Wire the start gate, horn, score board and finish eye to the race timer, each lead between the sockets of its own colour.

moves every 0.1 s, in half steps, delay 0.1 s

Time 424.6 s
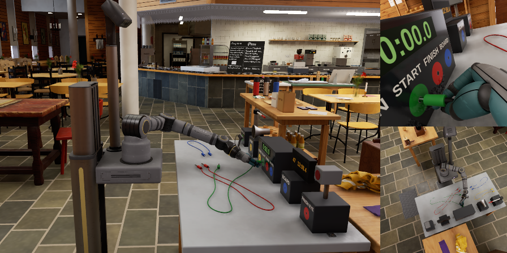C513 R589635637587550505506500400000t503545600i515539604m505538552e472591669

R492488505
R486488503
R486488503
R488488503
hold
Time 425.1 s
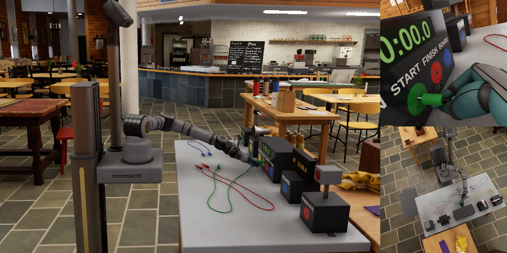C513 R588635637587550506506500400000t506544601i515539604m505538552e470590670

hold
hold
R496492500t509512494
R498496500t508505498i502489495m500500502
R498494500t507490502i499505500m500499505
R492490501t506480504i498516501m500499507
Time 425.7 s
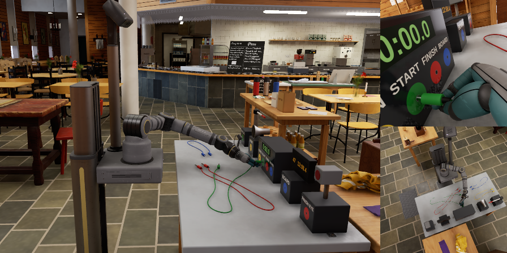C513 R588635637586550506507500400000t506543601i515538604m506538553e470590670

R476482503t507479504i498519502m500499509e483476510
R464480500t507482504i498518502m500498506e471470515
R468486499t502493501i499506501m500499504e475476513
Rm500500501e483488508
R492496499i500499500
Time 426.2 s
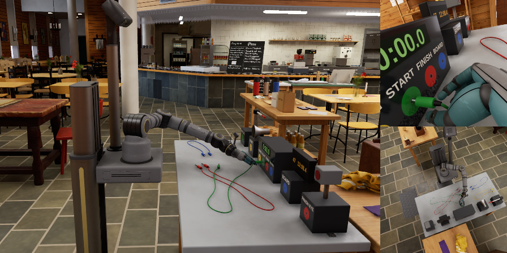C513 R583632638586550506507500400011t513523605i513557606m506536562e466586672

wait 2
Rt500501500
Rt500503500i500497500
R500498496t500505500i500495500
Rt500505500i500495500
R500498496t500505500i501494500
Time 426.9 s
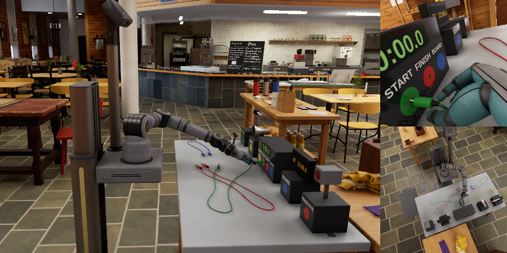C513 R583632637586550506507500400006t513526605i513553606m506536562e466585673

Rt500505500i501494500
Rt500505500i501494500
Rt500505500i501494500
Rt500501499i500498499
Rt501510497i502489497m500500499
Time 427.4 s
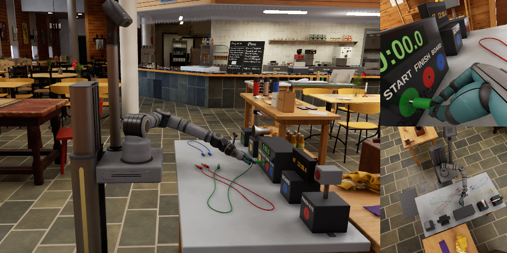C513 R582632637586550506507500400000t513531605i514547606m506536562e466585673

R504500500t502517494i503482493m500500497
R508498499t502522491i504478490
R516498500t502522491i504478489m500500497
R526498501t503523490i505478489m500500497
R537496504i504479489
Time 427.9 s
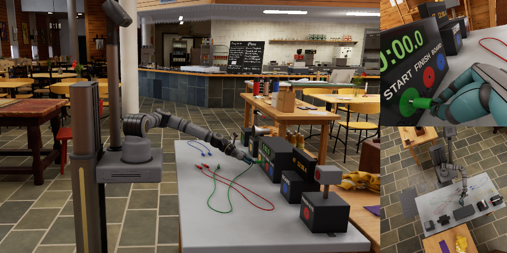C513 R583632637586550506507500400000t511533604i514543605m506536559e467586672

R545496507m500500497
R549494509t505520491
R551494511
R506504499500500500500m500500498 B500500500
R506504499
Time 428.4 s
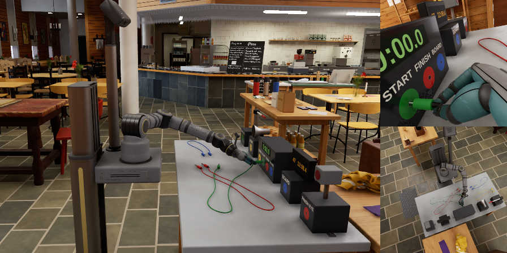C513 R585632636586551504505500400000t508535603i514541604m506536555e470587671

hold
Rm500501499
hold
Rt506517493i503484492m500501499
R498498500t506514495i502487494
Rt506516493i503485492
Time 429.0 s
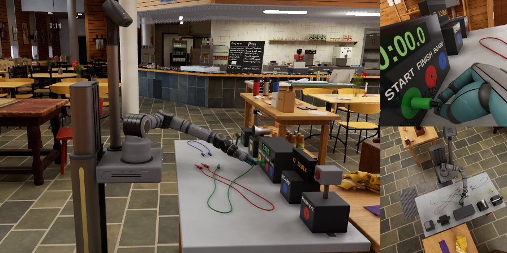C513 R585633636586551504505499400000t508536603i515540604m506538553e469587671

R502494504t506519492i503482491
R509492507500498500500
R517490508t506518492i503483491
R523488512502496500500
R527488511t507519492i504481490
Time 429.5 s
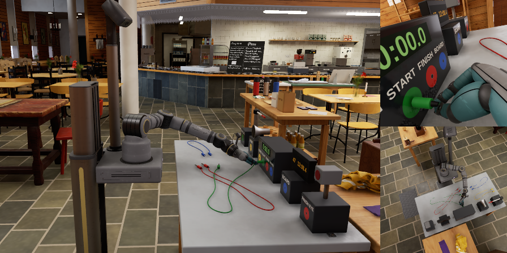C513 R586633637586551504505499400000t508537603i515541605m506538553e469586671

R532488513502494498500t507518492
hold
R530492513
hold
R528488515
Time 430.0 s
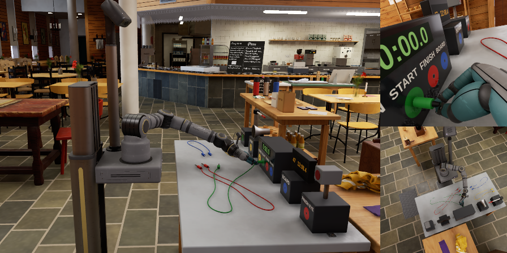C513 R586633637585552505506500400000t507538603i514542605m506538553e470586670

hold
R526484513
R527486509
R527488509
hold
R527488511
R519488512
R509488511
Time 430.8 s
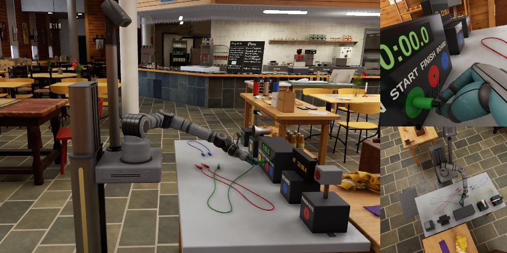C513 R586633637585552505506500400000t507538603i514542605m506538553e470586670

R499488508
R489488507
R487488505
hold
hold
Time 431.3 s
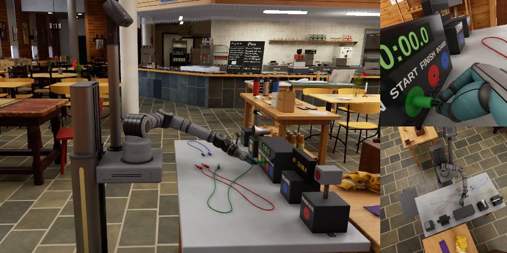C513 R586633637586551506507500400000t508539602i514543605m506538553e468586671

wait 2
R492492501t507515493i504479490
R494496499t506505497i502490495m500499503
R496498498t505490501i500506499m500500505
Rt505482502i499515500m500498507
Rt504482502i498516500m500499506
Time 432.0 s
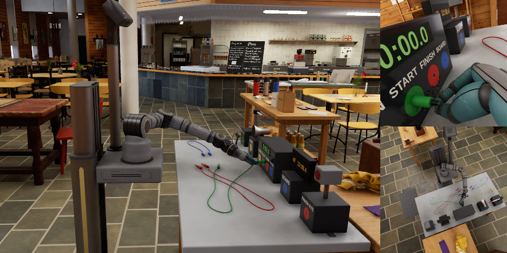C513 R585633637586551506507500400000t510533603i514546605m506537557e468586671

R498498498t502488501i499512500m500500505
R498494498t500496500i499504500m500500502
R494486499m500501501
R479470496
R465458494500498500500
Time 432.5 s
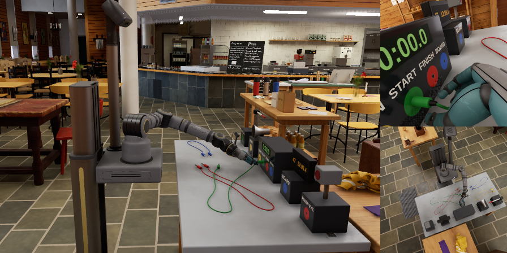C513 R584631638586551506508500400015t513520604i512559605m506536562e467585672

R445450492500488504500
R430448487499474508500
R424456482498452514500
R421466478494434521500
R421478478490420523500e503324435
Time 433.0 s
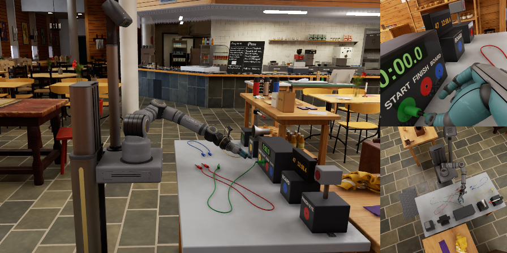C513 R573622636582555519523500403015t513520604i512559605m506537562e458564672

R422486482489414525500e519338415
R422496486486412524500
R422500488486410522500
R425506490484410520500
R424510488482410518500e541450431
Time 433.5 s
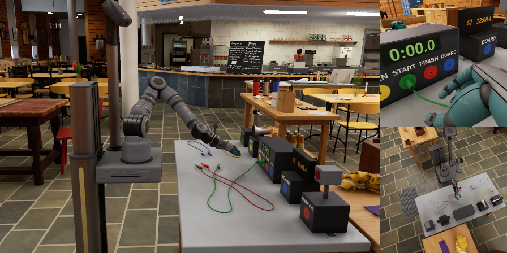C513 R557620634550569552572499431015t513520604i512559605m506537562e463539656

R424518488479412514500e543476451
R428522488477414512500e545498469
R439522490481428508500e542508481
R455520489485444506500e535512490
R473512491490466503500
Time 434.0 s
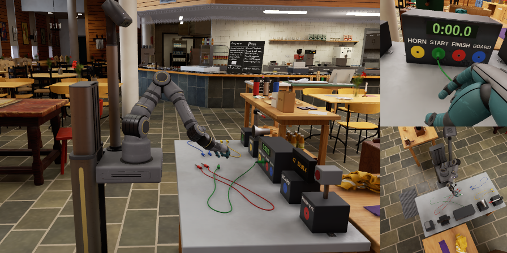C513 R542624633512580559598500480015t513520604i512559605m506537562e471537650

R487506493494482503500
R496502496
hold
hold
hold
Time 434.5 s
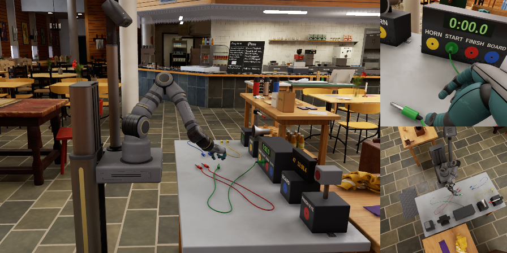C513 R539626632505582557600501491015t513520604i512559605m506537562e472537649

hold
hold
R502500500
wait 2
R503510510
R505522524500502500500
R506542542500504500500
R508556555500506498500
R508564551e508544537
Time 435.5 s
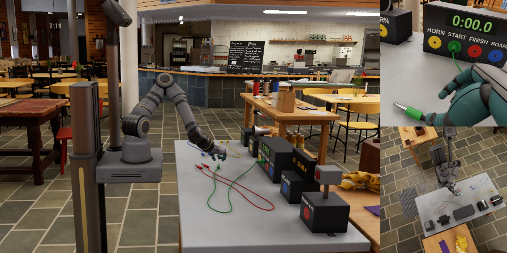C513 R540630636505582557599501490015t513520604i512559605m506537562e473540652

R506560540e512546533
R505548524500502500500e513540525
R501534512
hold
hold
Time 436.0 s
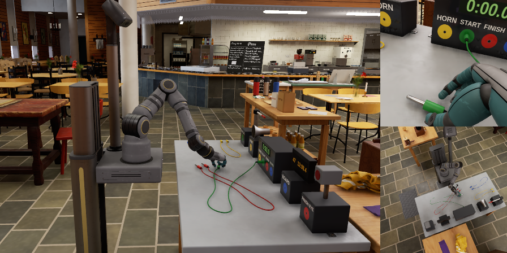C513 R541640643507582557599500488015t513520604i512559605m506537562e475547657

R502502498
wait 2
Rt499503500i500498500
Rt499505500i500496500
hold
Rt499505500i500495500
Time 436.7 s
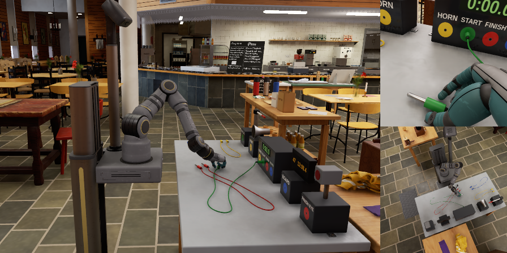C513 R541640643507582557599500488012t513522605i513556605m506537562e475547657

Rt499505500i500495500
Rt499505500i500495500
Rt499505500i501494500
Rt499506500i501494500
Rt499506500i501494500
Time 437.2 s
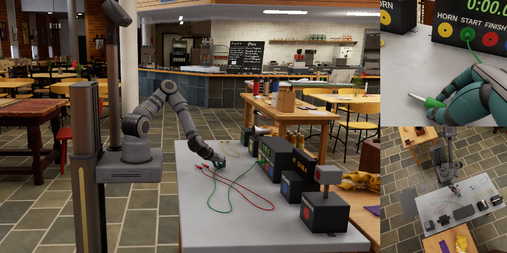C513 R541640643507582557599500488004t514527605i513551606m506537562e475547657

Rt499508497i501492497
Rt500515494i502485494m500500497
Rt501522490i504480490
Ri504481491
Rt501522491i504480491m500500497
hold
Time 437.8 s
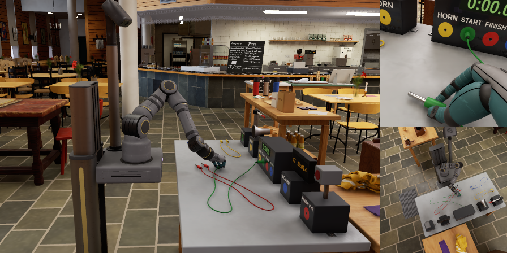C513 R541640643507582557599500488002t514529605i513549605m506537558e475547657

Rm500500497
hold
Rm500500497
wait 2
Rm500501498
R500496500
R500490500
R502476498
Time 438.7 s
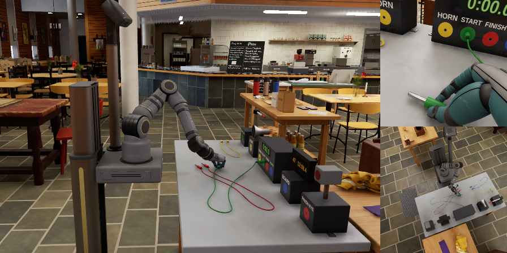C513 R541640643507582557599500488002t514529605i513549605m506538553e475547657

R504458498500504500500t501516495i503486495
R514438502500518500500t500511497i501491497e452450487
R529424507500536500500i501490497e430438483
R548422513500560500500e416442487
R562428515500580500500e419456493
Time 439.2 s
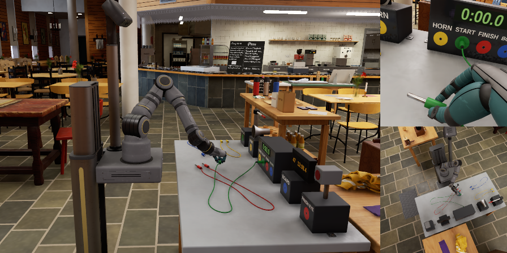C513 R544630643513582555597500477003t513529605i513550606m506538553e465538654

R571442521500594500500t502512496i502488496
R575458522502600500500t502514495i502486495
R577476526502604498500t503516495i503484494
R577494528500604498500t502517494i503482493
R577514528500604500500t503519493i504481492
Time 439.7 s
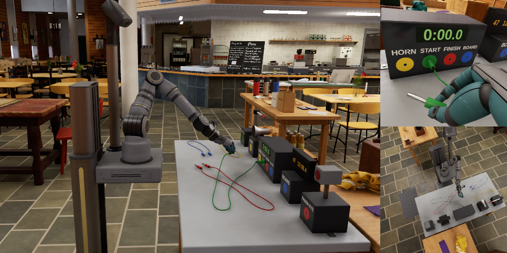C513 R559621647544582537565500424002t513529605i513550606m506538553e459538657

R575532528500600500500t503521491i504479490
R561542524502584500500i504479491
R546542517500564502500
R527530509500540502500
hold
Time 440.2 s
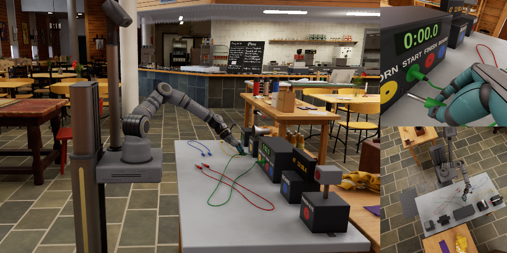C513 R573626651557582507513500401001t513529604i514550606m506538553e472555664

Rt502514495i502485494
Rt501509497i501490496
hold
Rt502510497
hold
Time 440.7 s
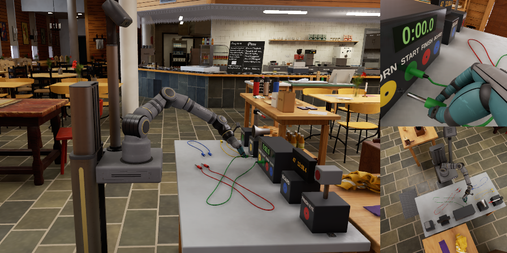C513 R574628651557582504507500400003t513529605i513550605m506538553e473557664

B500505500
B499514500
B499524501
B499534501
B498542501
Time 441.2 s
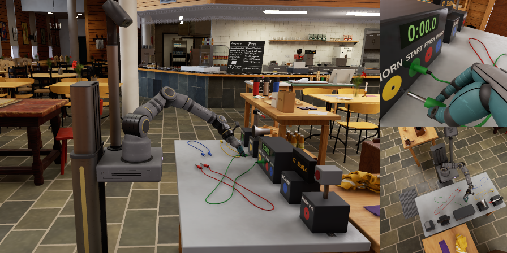C513 R573628658557582504507500400003t514528605i513550605m506538553e472557673

B497550501
B497557501
B497562501
B497566501
B497568501
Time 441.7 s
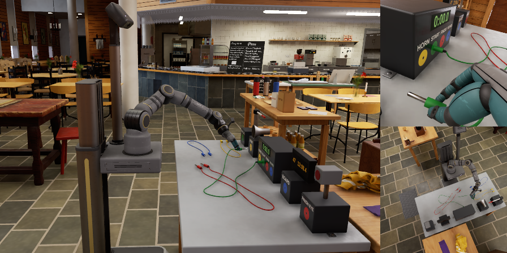C513 R569628688557582504508500400003t514528605i513550605m506538553e468557704

B497569502
B497569502
B497567501
B497564501
B497559501
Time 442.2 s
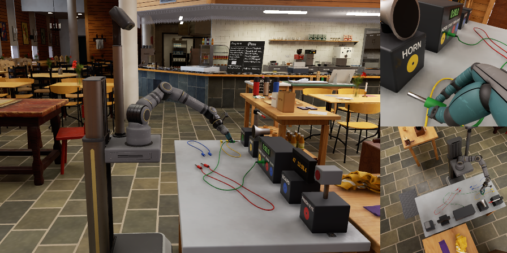C513 R565628725557582504508500400003t514528605i513550605m506538553e464557740

B498552501
B498544501
B499536501
B499528501
B499518500
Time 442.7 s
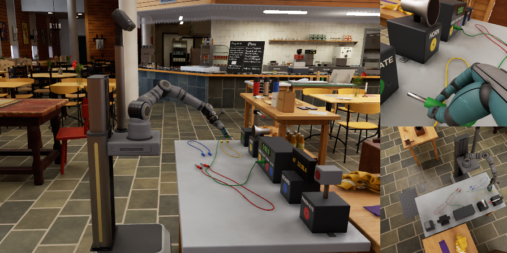C513 R562628750557582505508500400003t514528605i513550605m506538553e461557763

hold
hold
hold
hold
hold
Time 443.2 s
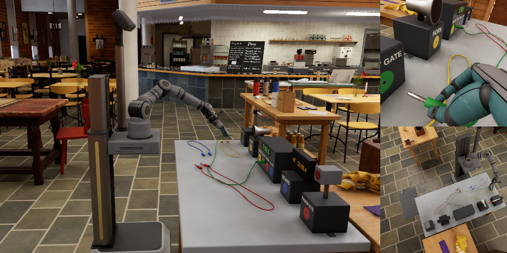C513 R561628752557582505508500400003t514528605i513550605m506538553e460557764

hold
hold
R514504495500500502500
R527508491
R547514488500500504500
R561516486501500506500
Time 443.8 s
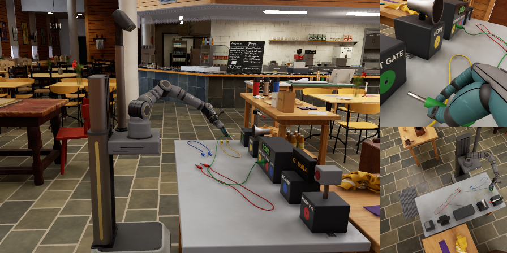C513 R564628752556583505508500400003t514528605i513550605m506538553e464559763

R557512489
R546508494
hold
hold
hold
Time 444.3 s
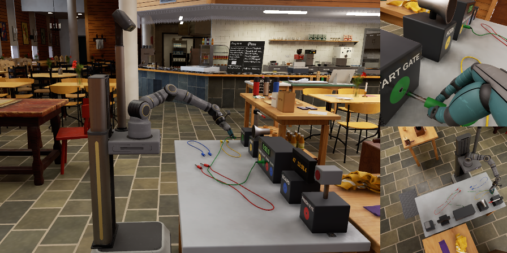C513 R572631751554584505508500400003t514528605i513550605m506538553e471564760

R502500498
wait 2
R504498498
R508498497
R514498499
R518500500
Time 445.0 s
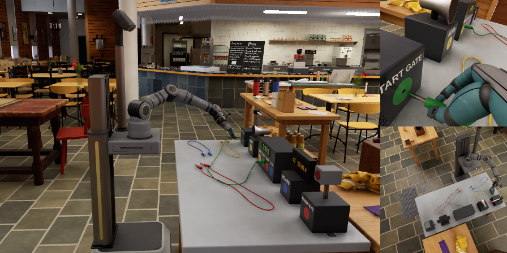C513 R573631751554584505508500400003t514528605i513550605m506538553e472565759

R522500502
R524498502500500500500
R524498502
R520498502
hold
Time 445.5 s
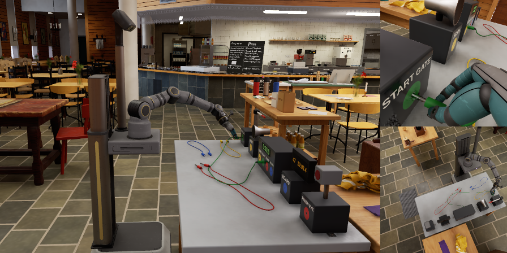C513 R578631752554584504508500400003t514528605i513550605m506538553e476568757

Rt502513496i502489496
Rt503515495i502486495
Rt504517494i503484494
Rt503518493i503482493
Rt504520492i504480492
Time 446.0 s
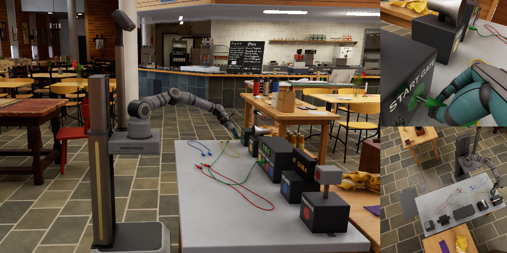C513 R579631752554584504508500400002t514529605i513550605m506538553e477569756

Rt503522491i504478491
Rt502517494i503483494
Rt501506498i501494498
R502500498t500499500i500501500
Rt500499500i500501500
